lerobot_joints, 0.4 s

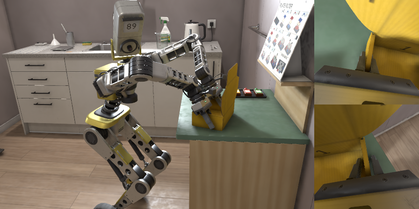R joints 118 24 -124 106 -107 64 -93, 525 -115 822, 56 -12 -82, -4 -99 11, 28. L joints 117 27 -123 106 -110 56 -96, 535 96 825, 58 -4 -81, -6 -100 0, 9. Torso joints 237. Base. Camera 757 -1172 1348, -40 84 -37, 91 41 -4
{"right_j1.pos": 118.4, "right_j2.pos": 24.1, "right_j3.pos": -123.9, "right_j4.pos": 106.2, "right_j5.pos": -107.4, "right_j6.pos": 64.2, "right_j7.pos": -92.8, "right_grip.pos": 26, "left_j1.pos": 117.4, "left_j2.pos": 27.0, "left_j3.pos": -123.0, "left_j4.pos": 106.4, "left_j5.pos": -110.0, "left_j6.pos": 55.6, "left_j7.pos": -95.6, "left_grip.pos": 8, "t1.pos": 236.8, "forward.pos": 0.0, "left.pos": 0.0, "turn_left.pos": 0.0}

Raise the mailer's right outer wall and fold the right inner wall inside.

{"right_j1.pos": 121.9, "right_j2.pos": 28.1, "right_j3.pos": -119.1, "right_j4.pos": 105.8, "right_j5.pos": -98.9, "right_j6.pos": 63.5, "right_j7.pos": -99.6, "right_grip.pos": 26, "left_j1.pos": 117.7, "left_j2.pos": 28.4, "left_j3.pos": -123.6, "left_j4.pos": 109.0, "left_j5.pos": -111.6, "left_j6.pos": 56.9, "left_j7.pos": -92.4, "left_grip.pos": 0, "t1.pos": 236.8, "forward.pos": -0.1, "left.pos": -0.1, "turn_left.pos": 0.0}
